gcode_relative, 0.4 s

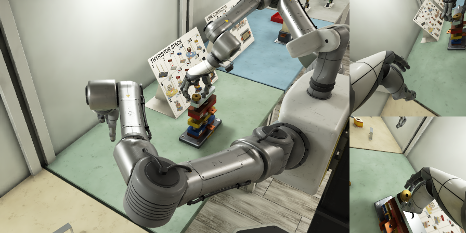R 490 -40 226, 0 0 -100, 78 62 0, 43, tips 14 21 134, 26 80 135, 7 80 135, -11 44 71. L 565 340 285, 0 0 -100, -76 65 0, 69, tips 12 -8 134, 26 -93 136, 7 -93 135, -11 -44 71. Base. Camera -81 903 987, 46 -64 -62, -81 -58 0

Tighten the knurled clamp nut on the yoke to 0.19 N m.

T1 G91 G1 X0.0 Y0.2 Z-1.1 A0.1 B-0.3 C-3.2 S32.8
T1 M100 (thumb) 1.3 4.8 0.0
T1 M100 (index) 0.0 -6.4 0.0
T1 M100 (middle) 0.0 -7.0 0.0
